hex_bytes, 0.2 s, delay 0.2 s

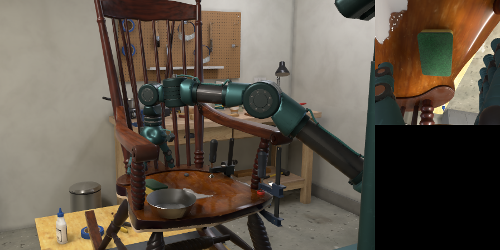R -114 372 1291, 0 100 0, -75 0 -66, 126, tips 0 -75 145, 35 77 146, 12 73 147, -12 73 147, -35 75 146. Camera 1392, 0 17 98, 100 0 0

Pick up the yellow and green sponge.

7C87F28738008008000EF8008698008007988058007968018007958028007AC7FE
